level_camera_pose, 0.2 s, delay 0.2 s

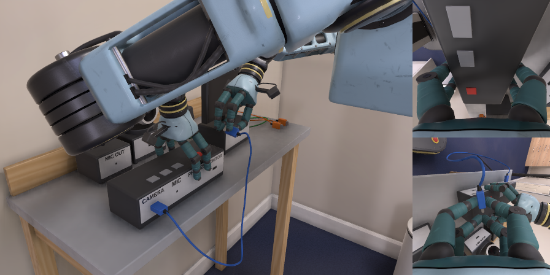R 46 293 735, -43 71 -56, -44 -71 -56, 5, tips 18 -10 129, 19 11 130, -19 6 130, -19 -4 130. L -48 357 672, 13 98 16, -78 0 63, 91, tips 18 57 131, 19 -50 132, -19 -50 132, -19 57 131. Base. Camera 417, 0 40 92, 100 0 0
R512573434457571444456429444005t500500500i500500500m500500500r500500500 L488589418513598516422500563091t500500500i500500500m500500500r500500500 B500500500

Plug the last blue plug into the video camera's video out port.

R512573434456571444457429444000t500523486i500462471m500464470r500537470 L489589417513598516421500562112t500509501i500486500m500487500r500509501
